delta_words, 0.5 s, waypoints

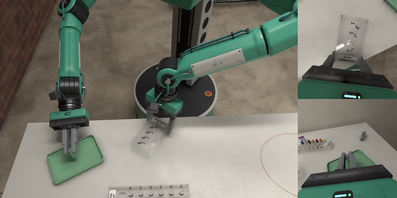R -261 646 337, 13 27 -96, -99 0 -13, 12. L 9 684 444, -15 97 -21, -82 0 57, 70. Camera 706, -3 77 63, 100 4 0

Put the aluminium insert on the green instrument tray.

R left 1 down 8 tipaway 0 close 12 L right 0 tipaway 0 close 10
